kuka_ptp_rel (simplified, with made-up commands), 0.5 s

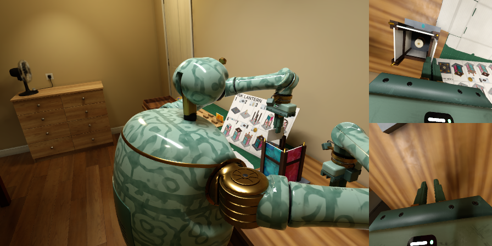R joints 100 45 -87 101 128 -114 15, 514 -219 120, 0 -1 -100, 98 -20 0, 18. L joints 114 14 -86 72 151 -130 -76, 546 66 238, -8 1 -100, 5 100 1, 2. Torso joints 258. Base. Camera -192 -541 660, 42 82 -39, 88 -47 -6

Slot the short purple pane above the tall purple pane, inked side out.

L: PTP_REL {A1 -4.95, A2 3.70, A3 2.14, A4 9.87, A5 -11.04, A6 6.53, A7 0.93}
L: GRIP(0.0)
